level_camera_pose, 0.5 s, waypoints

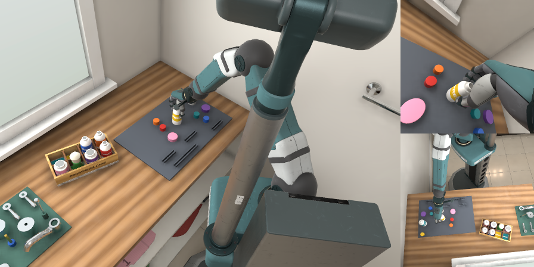R 4 940 948, 0 100 0, -50 0 86, 40, tips 15 19 125, 24 74 125, 6 75 125. Base. Camera 1013, 8 75 66, 99 -11 0
R501735487500600500450500586040t500500500i500500500m500500500 B500500500

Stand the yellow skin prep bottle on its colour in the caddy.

R501735487500600500450500586021t500507499i499495499m500495499
